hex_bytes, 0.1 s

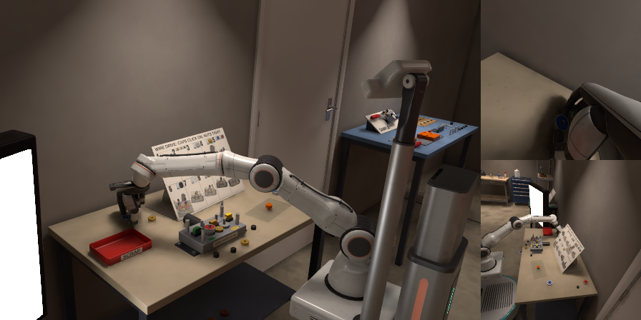R -378 797 1465, 0 100 0, -55 0 83, 17, tips 24 39 154, 25 94 155, 9 62 94, -14 57 84, -30 58 76. Base. Camera 794, 2 34 94, 100 -6 0

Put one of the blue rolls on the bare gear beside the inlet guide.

7FB7F47B1800800800FBE8008008008008008008008027E17F48097E17F880C7E8800800800
